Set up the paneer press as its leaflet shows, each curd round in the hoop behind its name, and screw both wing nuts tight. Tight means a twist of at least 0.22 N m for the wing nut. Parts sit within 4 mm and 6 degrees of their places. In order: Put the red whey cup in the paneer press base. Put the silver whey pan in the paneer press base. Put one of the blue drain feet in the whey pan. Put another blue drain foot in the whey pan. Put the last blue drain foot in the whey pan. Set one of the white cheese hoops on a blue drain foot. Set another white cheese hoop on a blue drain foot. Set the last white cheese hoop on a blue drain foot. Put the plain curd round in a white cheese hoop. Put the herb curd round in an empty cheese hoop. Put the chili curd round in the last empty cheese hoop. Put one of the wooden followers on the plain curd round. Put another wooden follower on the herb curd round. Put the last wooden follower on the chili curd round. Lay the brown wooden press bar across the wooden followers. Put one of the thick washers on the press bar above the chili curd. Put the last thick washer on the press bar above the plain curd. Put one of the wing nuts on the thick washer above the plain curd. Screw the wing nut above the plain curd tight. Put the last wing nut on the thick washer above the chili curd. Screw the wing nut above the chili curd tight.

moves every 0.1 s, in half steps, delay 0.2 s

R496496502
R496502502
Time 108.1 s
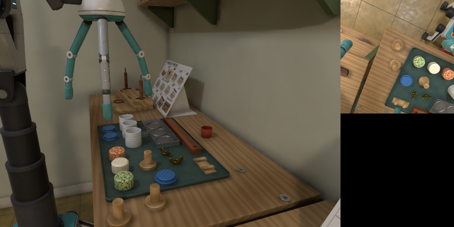C518 R473526362500600500479500598175t500404700i583548700m417548700e390466323

R496516502e496510499
R498536503e494518501
R498546503e494524501
R499544502e493524500
R497538500e494526501
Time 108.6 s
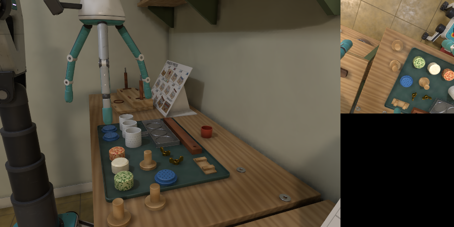C518 R472529362500600500479500598175t500404700i583548700m417548700e390467323

R496540502e494530501
R498546503e494536501
R498542503e494538501
R499528502e499528502
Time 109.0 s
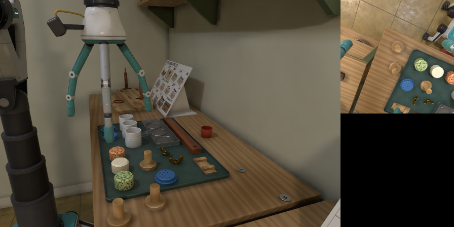C518 R472536361500600500479500598175t500404700i583548700m417548700e389472323

Re499510502
hold
hold
hold
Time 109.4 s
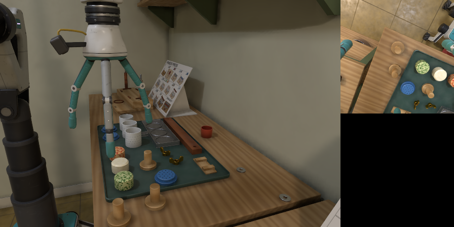C518 R473542361500600500479500598175t500404700i583548700m417548700e389478324

hold
B499500504
B496502513
B493503525
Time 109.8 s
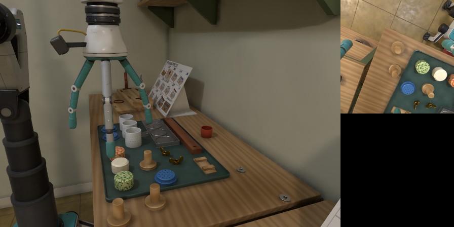C518 R473542361500600500479500598175t500404700i583548700m417548700e389477324

B489505538
B486506550
B483507560
R497496505 B481507567
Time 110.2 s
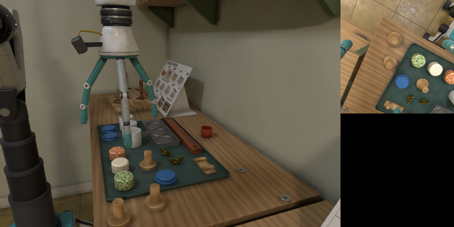C518 R477543373500600500470500595175t500404700i583548700m417548700e396477327

B480508572
B479508576
B478509578
B478508576
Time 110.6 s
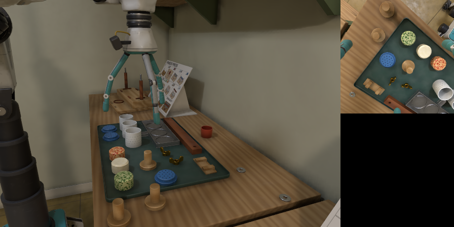C518 R485542402500600500451500587175t500404700i583548700m417548700e413477339

B480508572
B481507566
B484507558
B487506549
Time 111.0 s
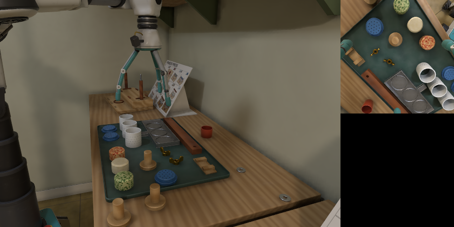C518 R486542434500600500433500574175t500404700i583548700m417548700e430477357

B490505537
B493503524
B497501512
B500500508
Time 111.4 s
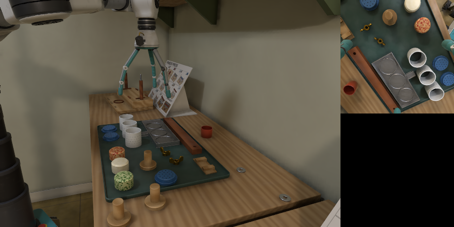C518 R483543453500600500424500565175t500404700i583548700m417548700e439477371

B501500515
B502499527
B504499540
B506499551
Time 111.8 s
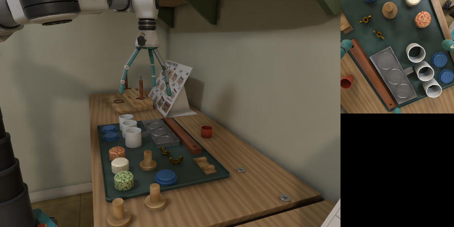C518 R483543459500600500421500562175t500404700i583548700m417548700e442477376

B506500561
B507499568
B507499574
B508499577
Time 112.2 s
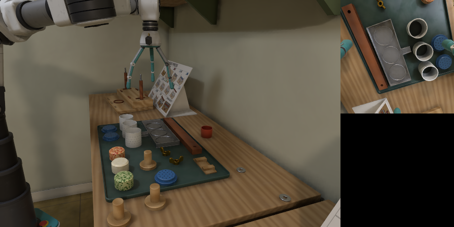C518 R484543487500600500412500548175t500404700i583548700m417548700e455477395

B508499577
B508499575
B507499571
B506499565
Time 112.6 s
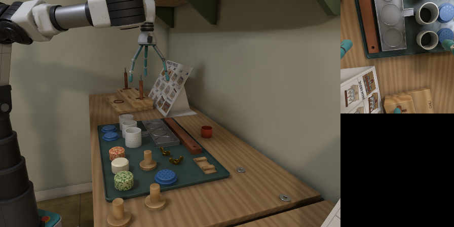C518 R476543525500600500404500527175t500404700i583548700m417548700e469477429

B505499557
B505500546
B504500534
B502500522
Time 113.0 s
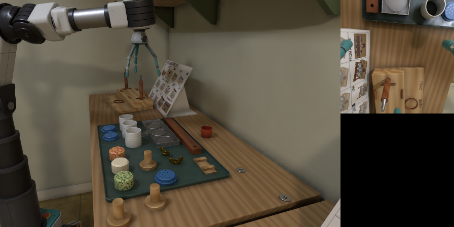C518 R464543553500600500400500509175t500404700i583548700m417548700e475477460

hold
hold
hold
hold
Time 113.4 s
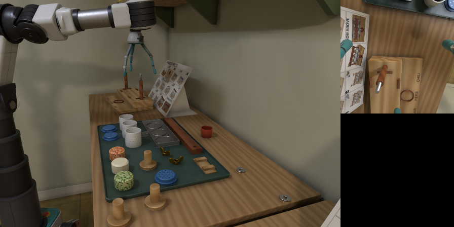C518 R459543561500600500400500503175t500404700i583548700m417548700e475477471

hold
hold
hold
R500496497
R506496492500502497500
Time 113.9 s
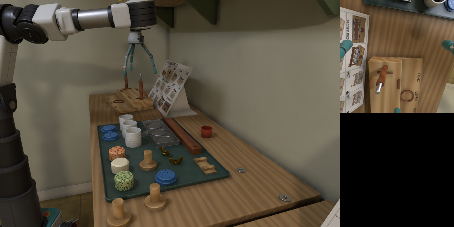C518 R459543561500600500400500503175t500404700i583548700m417548700e475477471

R521494481501504496500e496482478
R539494466500510493500e494474464
R559492448500514490500e490466444
R575494428498520489500e486464426
R589496409498524489500e479460412
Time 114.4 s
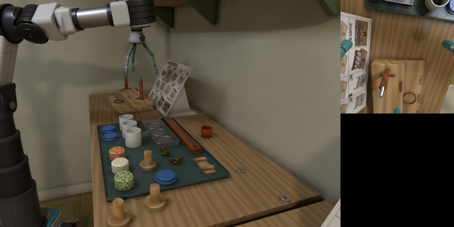C518 R463542559502600500400502506175t500404700i583548700m417548700e475475468

R594504388499528492500e472466394
R594512371499532494500e466478383
R584524356501534498500e460496376
R572536350502536501500e454508374
